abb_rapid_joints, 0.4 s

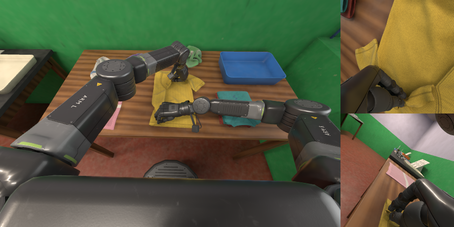R joints 64 36 -95 106 106 -18 -49, 348 60 30, 0 46 -89, 3 89 45, 0, tips 15 39 125, 25 50 126, 7 50 126, -10 43 56, -22 42 51. L joints 81 -7 -95 35 79 -63 -66, 633 -10 35, 45 49 -75, 12 80 59, 0, tips 14 -40 126, 24 -48 125, 6 -52 127, -10 -43 56, -22 -42 51. Torso joints 291. Base. Camera 82 0 565, 50 1 -87, 2 -100 0
T_ROB_R: MoveAbsJ [64.1,35.7,-95.1,106.0,106.1,-18.3,-48.9], vmax, fine, tool0;
T_ROB_R: g_MoveTo 0.0;
T_ROB_R: Set_thumb [15.3,38.6,125.2];
T_ROB_R: Set_index [24.7,50.2,125.7];
T_ROB_R: Set_middle [7.1,49.7,126.4];
T_ROB_R: Set_ring [-10.5,42.8,56.0];
T_ROB_R: Set_little [-21.8,41.9,51.0];
T_ROB_L: MoveAbsJ [81.5,-7.3,-95.1,34.7,78.5,-63.2,-66.3], vmax, fine, tool0;
T_ROB_L: g_MoveTo 0.0;
T_ROB_L: Set_thumb [13.7,-40.1,126.0];
T_ROB_L: Set_index [24.5,-48.5,125.2];
T_ROB_L: Set_middle [6.4,-52.3,126.7];
T_ROB_L: Set_ring [-10.2,-43.4,55.7];
T_ROB_L: Set_little [-21.9,-42.1,50.8];
Set_torso [291.0];
Set_base [0.0,0.0,0.0];

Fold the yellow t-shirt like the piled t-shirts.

T_ROB_R: g_MoveTo 16.0;
T_ROB_R: Set_thumb [15.1,27.3,124.1];
T_ROB_R: Set_index [23.7,67.2,125.6];
T_ROB_R: Set_middle [6.5,65.0,125.6];
T_ROB_R: Set_ring [-10.4,40.7,64.1];
T_ROB_R: Set_little [-21.4,39.7,57.1];
T_ROB_L: g_MoveTo 15.9;
T_ROB_L: Set_thumb [15.6,-29.4,124.4];
T_ROB_L: Set_index [24.7,-66.7,126.4];
T_ROB_L: Set_middle [6.5,-67.8,125.5];
T_ROB_L: Set_ring [-10.1,-40.9,64.4];
T_ROB_L: Set_little [-21.1,-39.7,57.9];
